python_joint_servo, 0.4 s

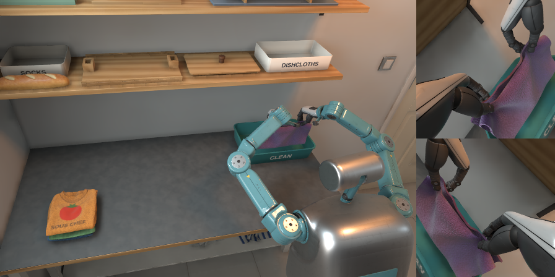R joints 128 23 -70 84 64 -86 44, 685 -80 1026, 21 -1 -98, 95 23 20, 2, tips 17 45 124, 21 62 126, 4 61 124. L joints 128 26 -70 85 66 -85 43, 684 95 1025, 21 -1 -98, -95 25 -20, 3, tips 16 -41 125, 22 -59 126, 4 -59 126. Torso joints 81. Base. Camera -411 740 1950, 73 -22 -64, -23 -97 7
right.servo_j([2.227, 0.399, -1.215, 1.466, 1.122, -1.503, 0.765])
right.gripper.move(0.002)
right.move_thumb(0.017, 0.045, 0.124)
right.move_index(0.021, 0.062, 0.126)
right.move_middle(0.004, 0.061, 0.124)
left.servo_j([2.229, 0.448, -1.221, 1.487, 1.156, -1.481, 0.743])
left.gripper.move(0.003)
left.move_thumb(0.016, -0.041, 0.125)
left.move_index(0.022, -0.059, 0.126)
left.move_middle(0.004, -0.059, 0.126)
torso.move(0.081)
base.move(0.000, 0.000, 0.000)

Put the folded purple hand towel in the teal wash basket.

right.servo_j([2.158, 0.423, -1.234, 1.537, 1.069, -1.470, 0.816])
right.gripper.move(0.000)
right.move_thumb(0.018, 0.063, 0.116)
right.move_index(0.020, 0.045, 0.120)
right.move_middle(0.004, 0.057, 0.123)
left.servo_j([2.160, 0.480, -1.238, 1.555, 1.108, -1.444, 0.778])
left.gripper.move(0.000)
left.move_thumb(0.018, -0.064, 0.115)
left.move_index(0.020, -0.044, 0.120)
left.move_middle(0.004, -0.051, 0.123)
